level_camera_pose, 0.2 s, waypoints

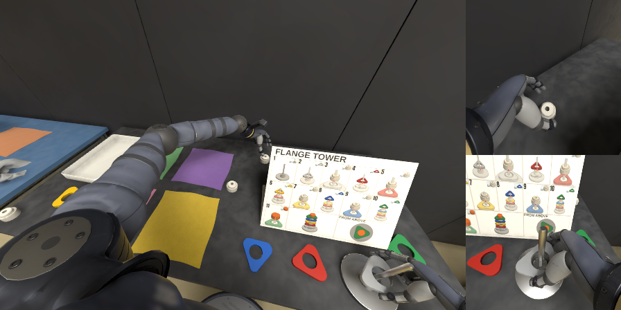R 397 517 95, -48 85 20, 45 4 89, 78, tips 14 -2 125, 23 95 125, 5 86 126, -10 43 56, -22 42 51. L 166 501 604, 41 88 -24, -50 0 -86, 71, tips 15 -4 125, 23 -90 125, 6 -90 125, -10 -40 66, -21 -39 60. Base. Head 30 42. Camera 586, 0 67 74, 100 0 0
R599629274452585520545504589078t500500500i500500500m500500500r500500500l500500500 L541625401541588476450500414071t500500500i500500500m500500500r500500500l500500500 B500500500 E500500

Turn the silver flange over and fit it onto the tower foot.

R599632274452585520545504589063t503531500i496477501m503490499r500499500l501500500 L541625401541588476450500414070r500500499l500500499
